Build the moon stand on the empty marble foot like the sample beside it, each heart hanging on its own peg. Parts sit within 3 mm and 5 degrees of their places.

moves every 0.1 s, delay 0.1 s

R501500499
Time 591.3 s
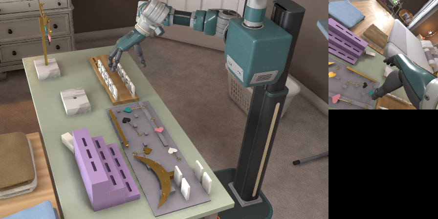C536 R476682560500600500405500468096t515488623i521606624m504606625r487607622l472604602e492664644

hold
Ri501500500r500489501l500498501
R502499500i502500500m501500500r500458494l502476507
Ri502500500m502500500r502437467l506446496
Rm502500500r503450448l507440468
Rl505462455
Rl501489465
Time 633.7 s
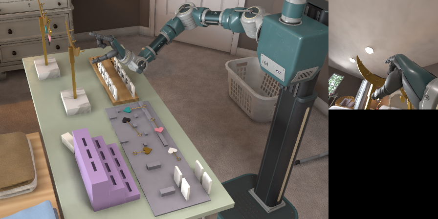C536 R438686600408499461497401510071t515488623i515606624m506544575r490540566l479539560e537674664

R520505495503498490500t500515500i500489501
R534511489505497483500t500512495i500489495
R545517482507496477500t500510489i500489489
R549522475508495474500t501511484i501488483
R547525470508494473500t501508494i500497498
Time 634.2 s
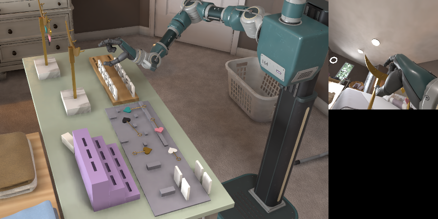C536 R452692596412523458474404503041t515508620i515585620m506544574r490540566l479539560e544667673

R544527467508494472500t499505499i500494497m500500498r500500498l500501498
R542528466508494472500t499500498i500499497m501500500r500500501l501500500
R541529465509494472500t499502497i500497496m500500499r499500500l501500500e496496498
R540530464509494472500t500506497i500496499m500500497r500500497l500500498e489499492
R539531464508495472500t500499498i500501497m500500501r500500501l500500501
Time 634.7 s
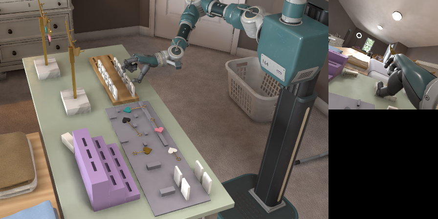C536 R477709579440568458431430483029t515516610i516577611m506543573r490540566l479539559e548663676

R538534465508495472500t500498501i500501499r500500501l500500501
R537536465509495472500t500501500i500498498m500500499r500500499l500500499
R535537466508495472500t500499500i500501500m500500501r500500501l500500501
R530537469507495475500t501503498i501497499m500500499r500500499l500500499
R524534475506496479500t501498498i500503499m500500502r500500502l500500501
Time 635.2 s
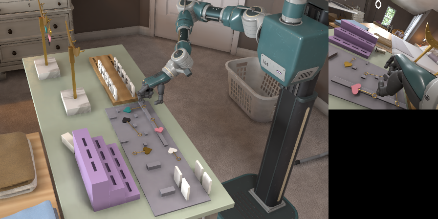C536 R499728561486594468409475467026t515518609i516575609m506543572r490540565l478539558e536668665

R516526483505497486500r500500501e485505479
R510516490503498492500e491501488
R505507495501500496500
hold
hold
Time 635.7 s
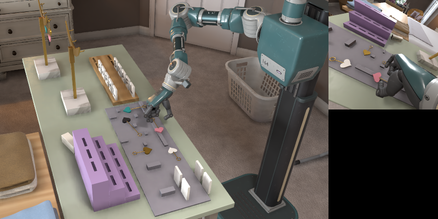C536 R508741554510597476408500462029t516516607i516578608m506543574r490540566l478539559e529671655

hold
hold
R501500500
R500500500
R500500500
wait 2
R502506499
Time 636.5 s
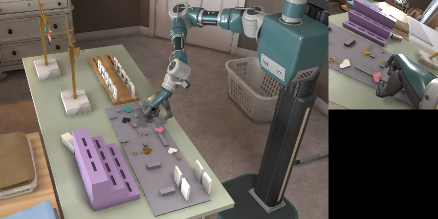C536 R507741554510597476407500462029t516516607i516578608m506543574r490540566l478539559e529671655

R503514498
R504521496
R504524496
R503519497
R502510498
